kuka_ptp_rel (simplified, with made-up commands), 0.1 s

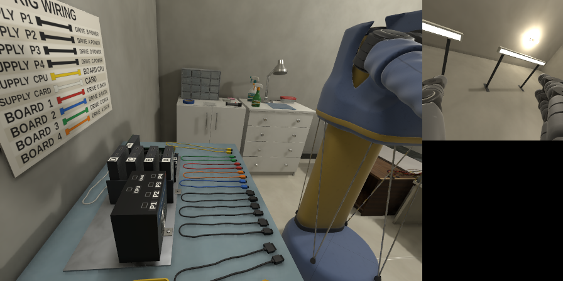R joints 70 14 54 61 -43 65 -12, 745 -822 1561, -47 -23 86, -87 31 -39, 152, tips 0 -92 177, 15 90 178, -15 90 178. Torso joints 683. Base. Camera 788 -901 1231, -91 9 -41, 7 100 7

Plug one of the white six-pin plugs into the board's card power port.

PTP_REL {A1 1.06, A2 -1.50, A3 2.41, A4 1.21, A5 1.38, A6 -1.04, A7 -0.16}
